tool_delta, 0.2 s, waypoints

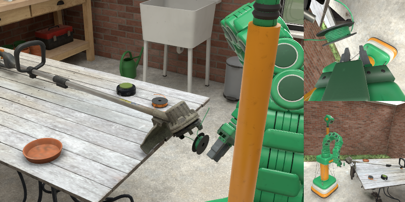R 224 781 1125, -61 73 -29, 54 66 52, 31. Camera 1574, 0 44 90, 100 0 0

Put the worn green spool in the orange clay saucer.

R501501500499500500469
